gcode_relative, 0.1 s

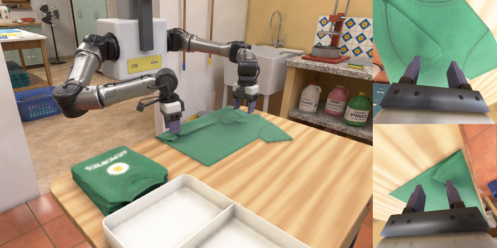R 542 -219 65, 8 8 -99, -91 40 -5, 47. L 605 128 66, 2 0 -100, 100 5 2, 60. Base. Camera 1205 -800 482, -65 64 -42, 69 72 1

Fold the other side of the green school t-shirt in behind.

T1 G91 G1 X11.1 Y1.0 Z2.9 A0.7 B0.2 C-1.1 S47.1
T2 G91 G1 X8.4 Y-0.7 Z2.2 A0.0 B0.4 C0.6 S59.6
